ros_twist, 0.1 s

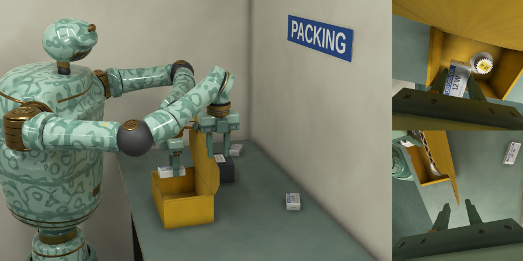R 561 -50 255, -2 4 -100, 90 43 0, 36. L 388 107 124, -1 0 -100, 44 -90 0, 43. Base. Camera 788 -1403 782, -20 93 -32, 98 20 -2

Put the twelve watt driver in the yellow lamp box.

right_twist: {linear: {x: 0.000, y: 0.000, z: 0.000}, angular: {x: 0.00, y: 0.00, z: 0.00}}
right_gripper: {position: 0.036}
left_twist: {linear: {x: 0.004, y: 0.000, z: -0.167}, angular: {x: 0.00, y: 0.00, z: 0.00}}
left_gripper: {position: 0.039}
cmd_vel: {linear: {x: 0.000, y: 0.000}, angular: {z: 0.00}}
